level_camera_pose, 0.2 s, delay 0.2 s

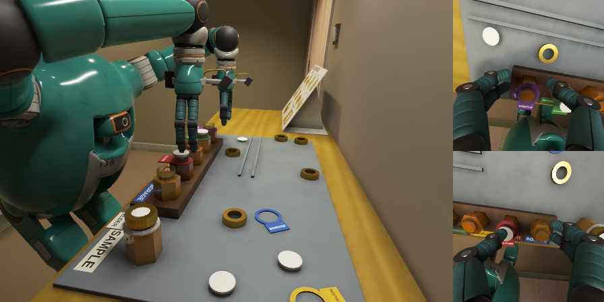R -71 178 539, -1 100 0, 1 0 -100, 68, tips 0 -43 146, 12 42 147, -12 42 147. L -1 213 858, 0 100 0, -5 0 -100, 56, tips 0 37 145, 12 -36 146, -12 -36 147. Base. Camera 330, 1 36 93, 100 -2 0
R482545385499600500501500400068t500500500i500500500m500500500 L500553465500600500495500400056t500500500i500500500m500500500 B500500500

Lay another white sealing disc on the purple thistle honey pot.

R482545385499600500501500400069 L513563482500600501502501400057
